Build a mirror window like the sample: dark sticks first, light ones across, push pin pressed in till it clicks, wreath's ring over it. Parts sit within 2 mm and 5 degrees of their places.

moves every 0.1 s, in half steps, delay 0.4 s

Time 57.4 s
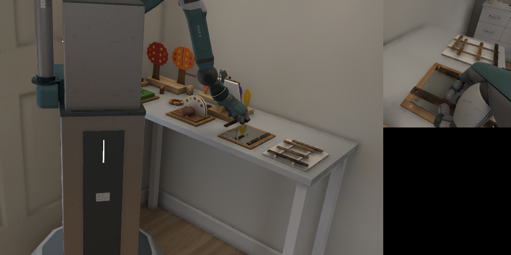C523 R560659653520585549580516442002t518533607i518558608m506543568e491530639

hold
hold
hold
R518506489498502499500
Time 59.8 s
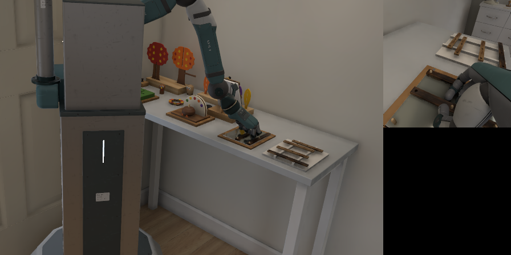C523 R572668646522585547578513439007t518530607i518561608m506543568e500541636

Ri500501500
hold
hold
R498488499t500503499i500498499m500500502
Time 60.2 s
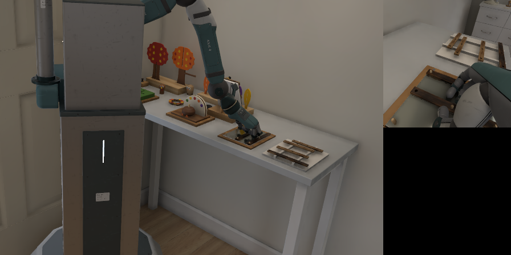C523 R572668646522585547578513439010t517529607i518565608m506543572e499541636

R497466501t501507497i501493497m500501500
R484448516501496498500t501512495i502489495m500500497
R463442541499490496500t501513494i502488494
R441444563501486492500t500496502i499504502m500500502
R431448576501482492500m500500502
R425452581501480492500m500500502
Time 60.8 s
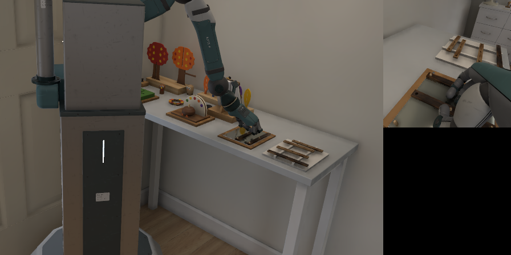C523 R570663647523585547579513440001t518535604i519559605m506544572e496536636

R424452582501478490500m500500502
R426454583501478490500i500501501
R429454582501478490500t500499500
R436460572503480492500
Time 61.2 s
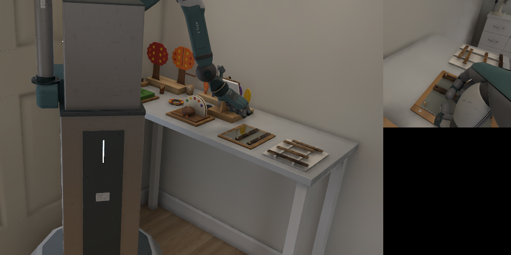C523 R557652661522584550586507449005t518533606i518562607m506543572e486526642

R450470557502484494500
R468480540501488496500
hold
R495498509
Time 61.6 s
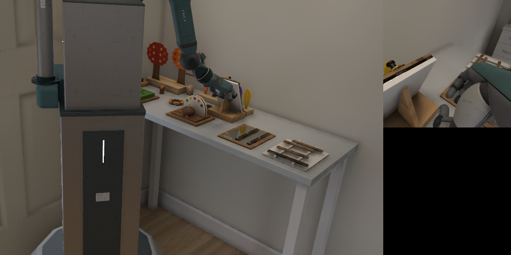C523 R543642676520582553593501463007t518531606i518563608m506543574e475518648

hold
hold
hold
hold
